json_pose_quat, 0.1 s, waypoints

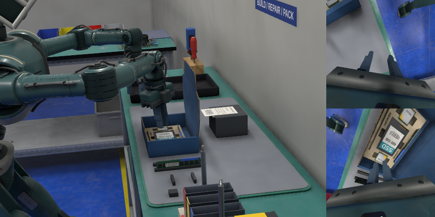R 506 -99 103, 11 4 -99, 73 67 11, 13. L 446 242 117, -2 1 -100, -81 58 2, 42. Base. Camera 347 -1727 684, 10 95 -31, 99 -12 -6
{"right": {"position": [0.506, -0.099, 0.103], "rotation": [0.040, 0.403, 0.913, 0.042], "gripper": 0.013}, "left": {"position": [0.446, 0.242, 0.117], "rotation": [0.006, 0.457, -0.889, -0.008], "gripper": 0.042}, "base": [0.000, 0.000, 0.000]}

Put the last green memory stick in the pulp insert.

{"right": {"position": [0.501, -0.139, 0.103], "rotation": [0.027, 0.298, 0.954, 0.031]}, "left": {"rotation": [0.006, 0.459, -0.888, -0.010]}, "base": [0.000, 0.000, -0.001]}
